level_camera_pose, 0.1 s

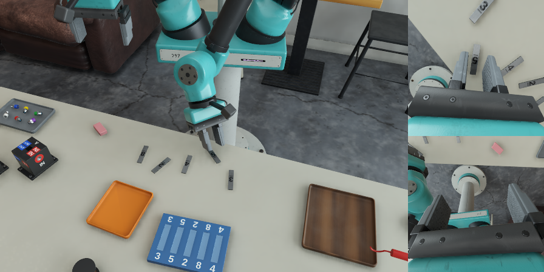R -219 373 662, 0 100 0, -99 0 12, 94. L 18 640 592, 24 87 -44, -88 1 -47, 26. Camera 687, -1 72 69, 100 1 0
R445593415500600500401500512094 L505660398524587456412501453026

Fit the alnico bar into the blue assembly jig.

L505662398524587456412501453026
